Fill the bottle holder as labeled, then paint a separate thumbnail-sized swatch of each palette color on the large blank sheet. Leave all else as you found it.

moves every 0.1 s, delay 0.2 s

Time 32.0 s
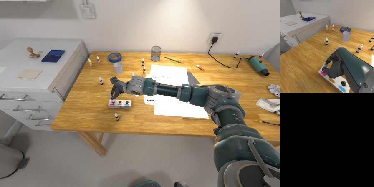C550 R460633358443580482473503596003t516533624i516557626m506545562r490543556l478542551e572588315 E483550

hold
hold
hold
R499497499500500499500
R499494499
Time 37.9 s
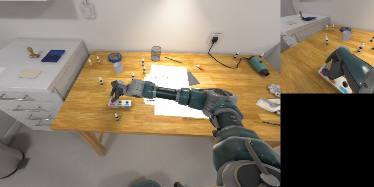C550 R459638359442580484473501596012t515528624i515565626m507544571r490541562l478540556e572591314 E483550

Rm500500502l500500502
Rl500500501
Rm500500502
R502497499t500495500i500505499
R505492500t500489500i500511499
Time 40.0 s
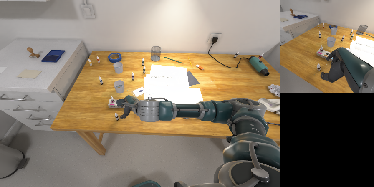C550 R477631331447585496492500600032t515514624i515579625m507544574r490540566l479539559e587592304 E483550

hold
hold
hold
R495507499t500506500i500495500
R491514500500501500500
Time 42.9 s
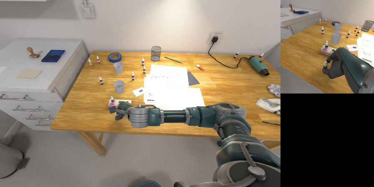C550 R469640332447585496493500600004t515531624i516557625m507544566r490540558l479540553e580599305 E483550

R501482522500500501500
R502484532e502482510
R502485539m500501499r499501499
R501487539
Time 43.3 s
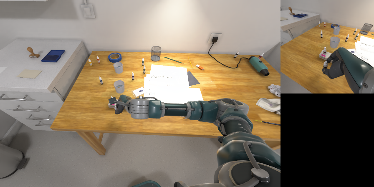C550 R469634341446584496493500600004t515531624i516557625m507544564r491541556l478541551e580594308 E483550

R501492535
R501498527
R501506516
R500511507
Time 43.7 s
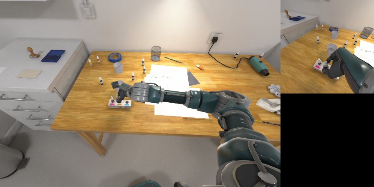C550 R470630355446584496493500600005t515531624i516557625m507545563r490542556l478541551e579590311 E483550

R500513501
R500509499
hold
hold
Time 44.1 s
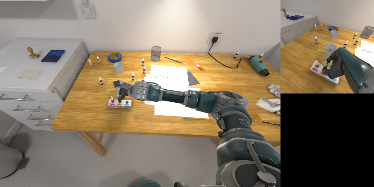C550 R470635357446584496493500600005t515531624i516557625m507545563r490542556l478541551e578591310 E483550

hold
R499501500
R498503501501500499500
R498504501
R499504499
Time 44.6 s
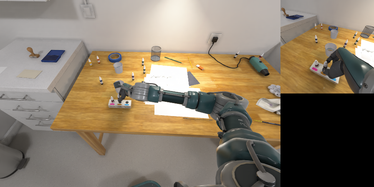C550 R470636358447585496493500600005t515531624i516557625m507545563r490542556l478541551e578592310 E483550

R500505499
R500505499
R499505499
R499499499
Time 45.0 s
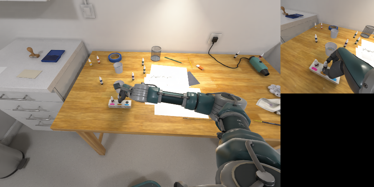C550 R470638358447585497493499600005t516531624i516557625m507545563r490542556l478541551e577593310 E483550

R499497499
hold
hold
hold
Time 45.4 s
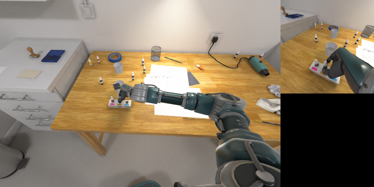C550 R470638358447585497493499600005t516531624i516557625m507545563r490542556l478541551e577593310 E483550

hold
Rt502512497r500501500
R500498499
R500497499
hold
R500499499500500499500
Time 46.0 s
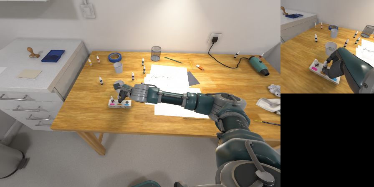C550 R470637358447585497493499600005t516531624i516557625m507545563r490543556l478541551e577593310 E483550

R500500499
R500502499
R500504499
R499505499
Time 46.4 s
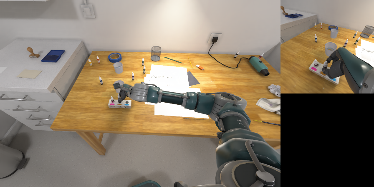C550 R470637358448585497493500600005t516532624i516557625m507545563r490543556l478541551e577593310 E483550

R499506499
R499506499
R500506499
R500505499
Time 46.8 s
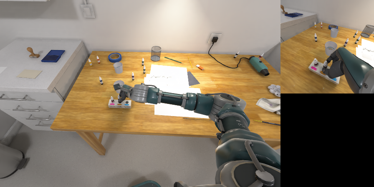C550 R470639358448585497493500600005t516531624i516557625m507545563r490543556l478541551e577594310 E483550

R500505499
R500506499
R500506499
R500499499
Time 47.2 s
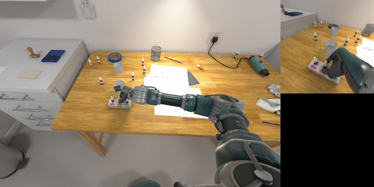C550 R470642358448585497493500600005t517531624i516557625m507545563r490543556l478541551e577595309 E483550

hold
hold
hold
hold
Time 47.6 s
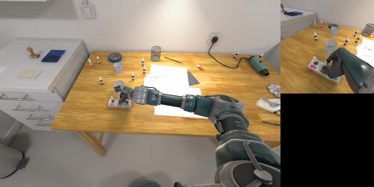C550 R470642358448585497493500600005t517531624i517557625m507545563r490543556l478541551e577595309 E483550

hold
Rt501509497i501492497
Rt500503499i500497499
Rt500499500i500501500
Rt500499500i500501500
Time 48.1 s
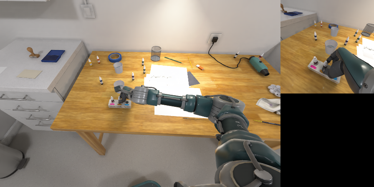C550 R470642358448585497493500600007t517530624i516559626m507545563r490543556l478541551e577595309 E483550

Rt500498500i500502500
Rt500498500i500502500
Rt500495500i500506500m500500501r500500501l500500501
Rt499497500i499506500m500498504r500500503l500499503
Rt499499500i499505500m500497505r500499503
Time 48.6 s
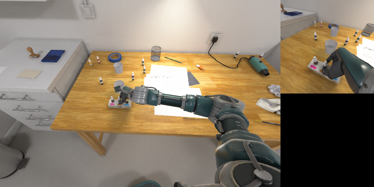C550 R470642358448585497493500600012t517526624i516563625m507545563r490543557l478541551e577595309 E483550

Rt499501500m500498505r500498506l501498505
Rt499501500m499500507r500498505l500500503
Rr500500504l500500503
Rr500500502l500500502
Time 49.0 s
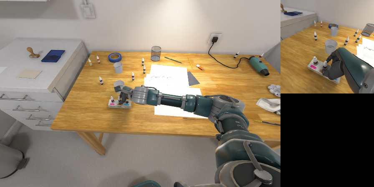C550 R470642358448585497493500600013t516527624i515567626m506543571r490540563l478540556e577595309 E483550

Rm500501502r500500502
Rl501500501
Rr500500502l501500501
R501497499t500495500i500505500
R504492499t500490500i500511500l500499501
R507486500t500488500i500512500
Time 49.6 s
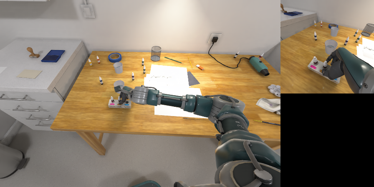C550 R470641358448585497493500600015t515526624i516568626m506544574r490541566l479540559e577595309 E483550

R509482500t500492500
R508478503
R503472508500501501500
R494468517500501502500
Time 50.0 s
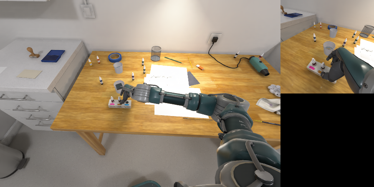C550 R474635359448585497493499600032t515515624i515579626m506544574r490541566l479539559e580591309 E483550

R484469527499502502500e483487517
R476474535499502503500e473489520
R471482540500502503500e466494520
R469491543500503503500e462499517
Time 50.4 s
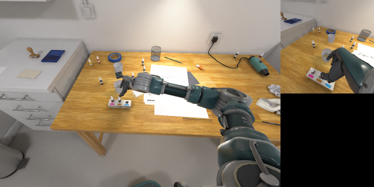C550 R469623369445583497495500600032t515514624i515579626m506544574r490541566l479539559e574586315 E483550

R468498544500503503500e458501515
R469503543501503504500e456501513
R471508541501503504500e456501510
R473513535501503503500
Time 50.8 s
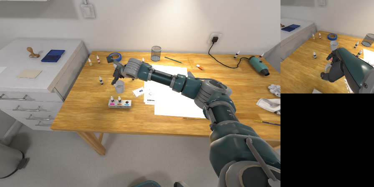C550 R458621385442581498498501600032t515514624i515580626m506544574r490541566l479539559e558586321 E483550

R476517526501502502500
R480520516
R485518508
R488515502501501500500
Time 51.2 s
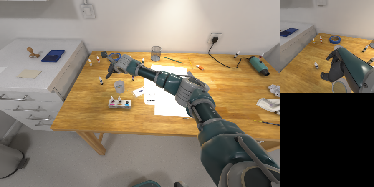C550 R447626398439579500500501600032t515514624i515580626m506544574r490541566l479539559e543587323 E483550

R491511500
R493508499
hold
hold
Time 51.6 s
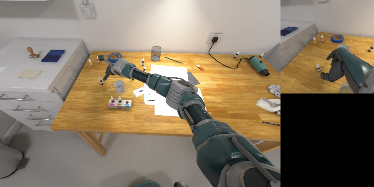C550 R442632400438579501501500600032t515514624i515580626m506544574r490541566l479539559e537589322 E483550

hold
R500500498
hold
R497502499t500506500i500495500
R493508500
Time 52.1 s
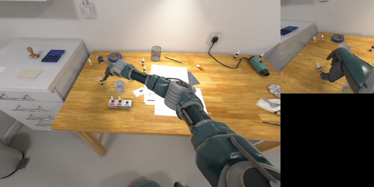C550 R442633400438579501501500600032t515514624i515580626m506544574r490541566l479539559e537589322 E483550

R488514500t500506500i500495500
R485518499t500504500i500495500
R485517500t500504500i500495500
R487515500t500504500i500495500
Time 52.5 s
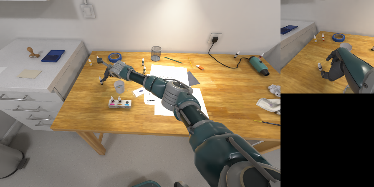C550 R439637400438579501501500600024t515520624i516574626m506544574r490541566l479539559e531590321 E483550

R491511499t500504500i500495500
R493507499t500504500i500495500
R496504499t500504500i500494500
Rt500505500i500494500
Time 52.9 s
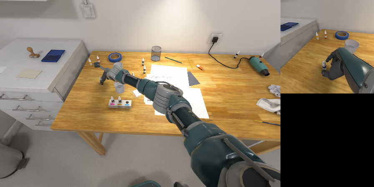C550 R434643401438579501501500600016t515525625i516568626m506544574r490541566l479539559e524591319 E483550

Rt500505500i500494500
Rt499505500i500494500
Rt499504500i500494500
Rt499500500
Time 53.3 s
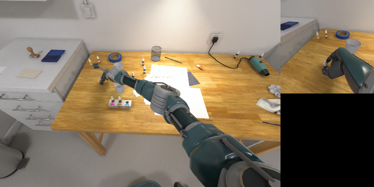C550 R433644401438579501501500600007t516530625i516561626m506544574r490541566l479539559e523591319 E483550

Rt501504498i501495498r500500499
Rt501510497i501491496m500500497r500500497l500501498
Rt502514496i502489496l501500497
Rm500500497r500500497l501501497
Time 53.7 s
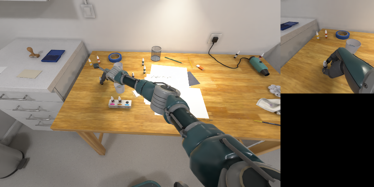C550 R433644401438579501501500600005t515531624i516558625m506544574r490541565l478539559e523591319 E483550

Rm500500497r500500497l501501497
Rt501511497m500500497r500500497
Rm500500497r500500497l500500498
Rm500500497r500500497l500500498
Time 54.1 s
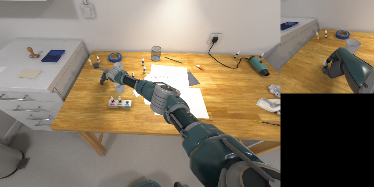C550 R433644401438579501501500600004t515532624i516558626m506544569r490541561l479540555e523591319 E483550

hold
Rm500500497r500501497l500501498
hold
Rm500500497l500501498
hold
